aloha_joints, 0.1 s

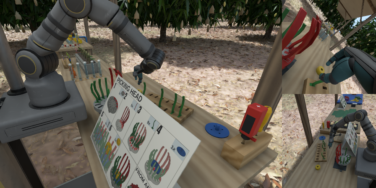R joints 38 38 17 98 45 72 -132, 454 -11 182, 4 31 -95, 9 95 31, 15, tips 13 20 104, 13 59 106, 5 37 62. Torso joints 591. Base. Camera 113 -652 479, 44 77 -46, 87 -49 0
[0.656, 0.664, 0.292, 1.709, 0.779, 1.256, -2.301, 0.19, 0.013, 0.020, 0.104, 0.013, 0.059, 0.106, 0.005, 0.037, 0.062, 0.591, 0.000, 0.000, 0.000]

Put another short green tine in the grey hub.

[0.657, 0.664, 0.292, 1.710, 0.779, 1.257, -2.302, 0.18, 0.013, 0.020, 0.104, 0.013, 0.059, 0.106, 0.005, 0.037, 0.062, 0.591, 0.011, -0.042, 0.000]
